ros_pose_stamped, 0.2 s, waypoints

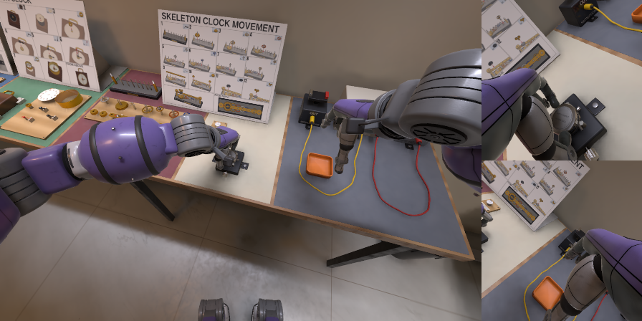R 411 -191 990, 0 0 -100, 100 0 0, 72, tips 15 -12 123, 15 106 124, 6 44 75, -10 40 66. L 489 39 829, 0 0 -100, -90 44 0, 24, tips 16 -20 107, 17 -74 107, 6 -44 63, -10 -43 55. Base. Camera 155 0 1307, 56 0 -83, 0 -100 0
right_pose: {position: {x: 0.4109, y: -0.1911, z: 0.9900}, orientation: {x: 0.707, y: 0.707, z: 0.000, w: 0.000}}
right_gripper: {position: 0.0719}
right_thumb: {thumb_x: 0.0151, thumb_y: -0.0123, thumb_z: 0.1230}
right_index: {index_x: 0.0154, index_y: 0.1055, index_z: 0.1238}
right_middle: {middle_x: 0.0062, middle_y: 0.0437, middle_z: 0.0745}
right_ring: {ring_x: -0.0101, ring_y: 0.0404, ring_z: 0.0660}
left_pose: {position: {x: 0.4893, y: 0.0386, z: 0.8291}, orientation: {x: -0.527, y: 0.850, z: 0.000, w: 0.001}}
left_gripper: {position: 0.0243}
left_thumb: {thumb_x: 0.0163, thumb_y: -0.0196, thumb_z: 0.1066}
left_index: {index_x: 0.0169, index_y: -0.0735, index_z: 0.1075}
left_middle: {middle_x: 0.0063, middle_y: -0.0442, middle_z: 0.0629}
left_ring: {ring_x: -0.0101, ring_y: -0.0428, ring_z: 0.0554}
base: {forward: 0.0000, left: 0.0000, turn_left: 0.000}

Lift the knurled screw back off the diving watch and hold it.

right_pose: {position: {x: 0.4111, y: -0.1911, z: 0.9900}, orientation: {x: 0.707, y: 0.707, z: 0.000, w: 0.000}}
right_gripper: {position: 0.0718}
right_thumb: {thumb_x: 0.0149, thumb_y: -0.0120, thumb_z: 0.1231}
right_index: {index_x: 0.0157, index_y: 0.1057, index_z: 0.1242}
right_middle: {middle_x: 0.0064, middle_y: 0.0436, middle_z: 0.0752}
right_ring: {ring_x: -0.0101, ring_y: 0.0404, ring_z: 0.0666}
left_pose: {position: {x: 0.4887, y: 0.0394, z: 0.8277}, orientation: {x: -0.685, y: 0.728, z: 0.000, w: 0.002}}
left_gripper: {position: 0.0091}
left_thumb: {thumb_x: 0.0165, thumb_y: -0.0238, thumb_z: 0.1056}
left_index: {index_x: 0.0171, index_y: -0.0690, index_z: 0.1061}
left_middle: {middle_x: 0.0063, middle_y: -0.0442, middle_z: 0.0628}
